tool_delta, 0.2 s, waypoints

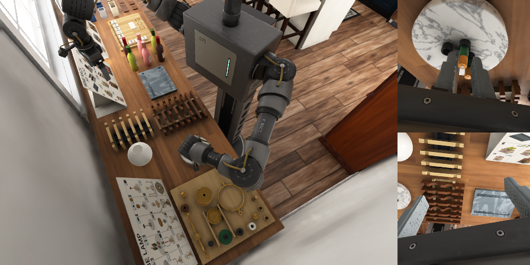R -426 660 676, 0 100 0, -72 0 69, 110. L -21 994 447, 2 93 37, -100 0 5, 22. Base. Camera 1079, 0 87 49, 100 0 0

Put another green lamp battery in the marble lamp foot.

R500500500 L517494462499501498504
